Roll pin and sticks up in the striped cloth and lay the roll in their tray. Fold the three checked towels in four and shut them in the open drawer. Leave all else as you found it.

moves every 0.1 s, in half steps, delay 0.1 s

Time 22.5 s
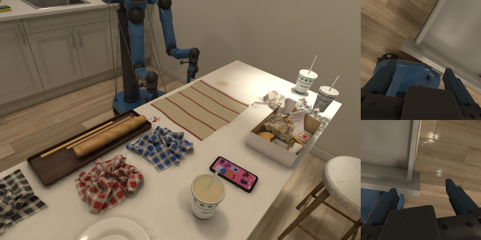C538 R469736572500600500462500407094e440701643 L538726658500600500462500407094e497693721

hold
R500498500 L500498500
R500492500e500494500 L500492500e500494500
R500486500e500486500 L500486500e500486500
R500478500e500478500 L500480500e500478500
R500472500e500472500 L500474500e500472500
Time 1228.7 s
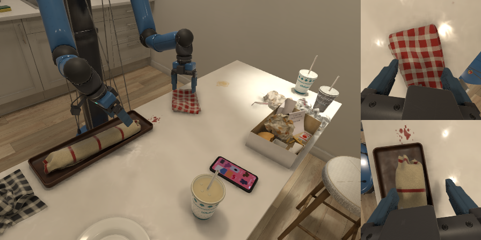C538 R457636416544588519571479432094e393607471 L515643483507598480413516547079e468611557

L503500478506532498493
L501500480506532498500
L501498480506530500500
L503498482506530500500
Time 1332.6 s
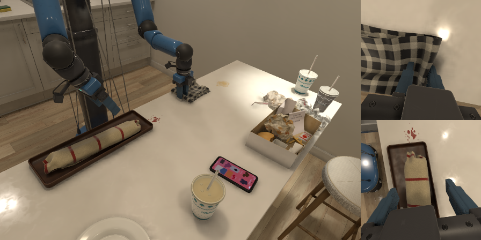C538 R447624415545587520571479433094e387597471 L515659498506600506431508428029e465602559

L506504508502500500490
L506504508
L504506506500500500490
L504504506500500500490
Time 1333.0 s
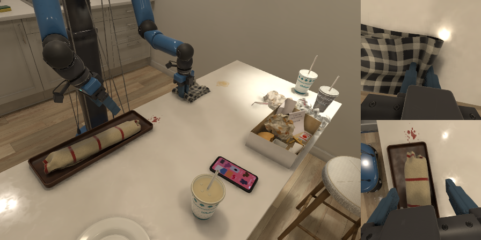C538 R447624415545587520571479433094e387597471 L516659499506600506431509428013e465602560

L502506506500500502496
L504506506
L504506506500500500495
L504506506500500500495
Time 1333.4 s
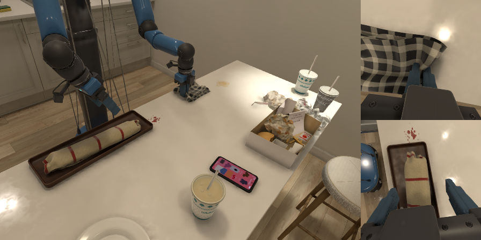C538 R447624415545587520571479433094e387597471 L517659500506600506431509428008e465602560

L504506508
L504506508
L504506508
hold
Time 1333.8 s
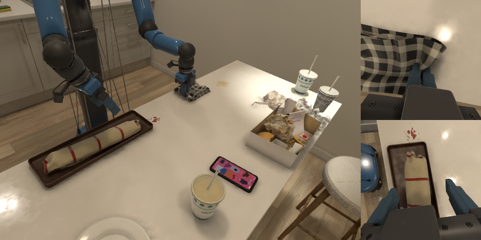C538 R447624415545587520571479433094e387597471 L518659501506600506431508428008e465603561

hold
hold
R502496500 L500498502500500500500
R502492500498500498500 L502490504498500500500
R502486500496502498500 L504478504496500500500
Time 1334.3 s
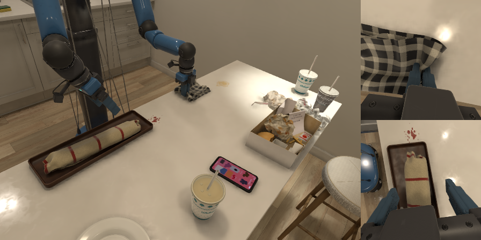C538 R447624415545587520571479433094e387597471 L518659501506600506431509428008e465603561

R500482502496504498500 L504468504494500500500
R500482502496502498500 L504462506494500498500
R500482500494502496500 L506458508494502498500
R502482500494502496500 L511456509492504496500
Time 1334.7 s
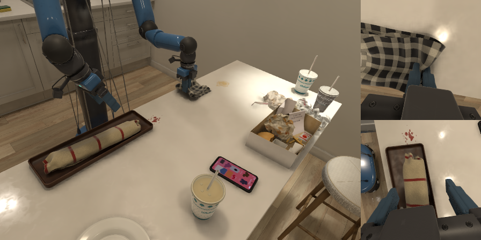C538 R448620415547587516569475432094e387598472 L519652503507600501431506428008e465604563

R502482500496502498500 L515454513490506495500
R502482500496502498500 L517454519490506495500
R502482500496504496500 L519452521488506493500
R502482500496504496500 L519450523488506493500
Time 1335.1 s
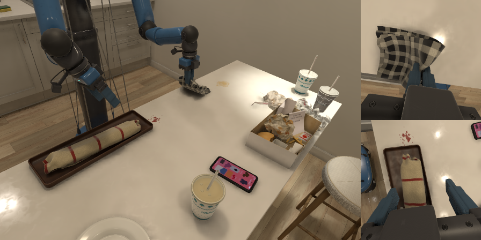C538 R448616415549587512567471432094e386598473 L523641506510599493428503430008e464605567

R500482500494502498500 L519452523490508493500
R500482500494502498500 L519452521491512488500
R502482500496502498500 L517454519493518484500
R502482500496502496500 L515456519493520482500
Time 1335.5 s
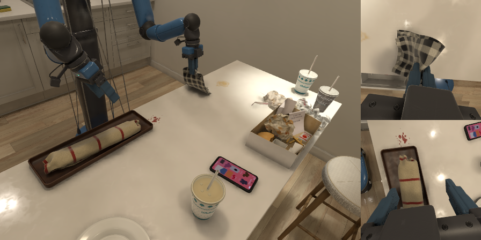C538 R448612415551586507565467432094e386599473 L527630511517597484423503436008e464607571

R502482500496502496500 L517458519493518482500
R502482500496502498500 L517456519493518482500
R502482500494502498500 L513458519493518484500
R500486502496502498500 L511468515493514486500
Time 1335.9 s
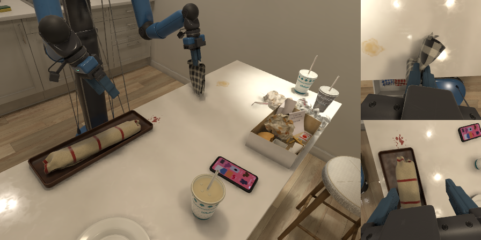C538 R449608414552585503563464432094e386599474 L530621515527593475415511448008e463608574

R500490502498502498500 L509478510495510490500
R500494500 L504488506498506494500
hold
hold
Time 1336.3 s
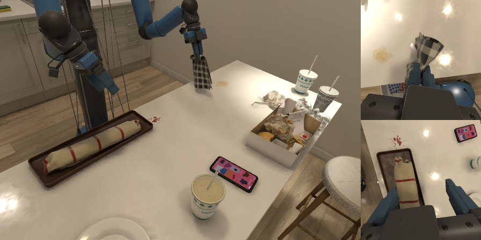C538 R449606415553585501562462432094e386599474 L532617517531590471413515453008e462608576

hold
hold
hold
hold
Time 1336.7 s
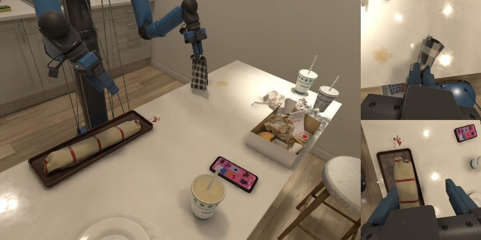C538 R449606414553585501562462432094e386599474 L532617517531591471413515453008e462608576

L500498500
hold
hold
hold
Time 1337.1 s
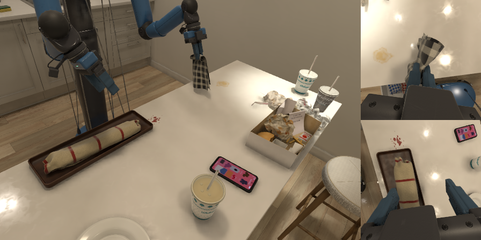C538 R449606414553585501562462432094e386599474 L532617517531591471413514453008e462608576

hold
hold
hold
hold
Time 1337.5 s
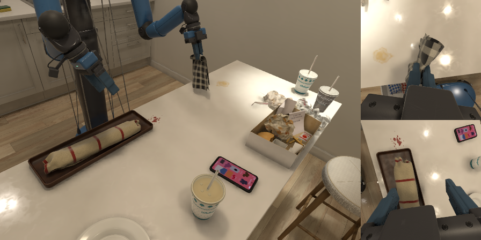C538 R449606414553585501562462432094e386599474 L532617517531591471413514453008e462608576

hold
hold
hold
hold
